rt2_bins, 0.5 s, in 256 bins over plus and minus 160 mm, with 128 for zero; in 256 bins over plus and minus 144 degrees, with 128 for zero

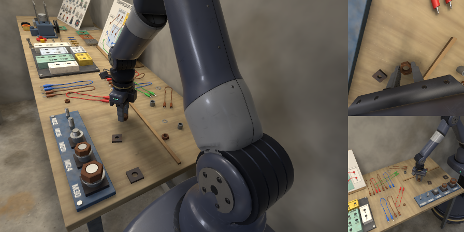R 531 -53 35, 1 0 -100, 61 -79 1, 29. Base. Camera 14 225 483, 55 -59 -59, -65 -75 15

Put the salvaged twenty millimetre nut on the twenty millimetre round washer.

0 124 147 143 128 128 146 255 128 128 128
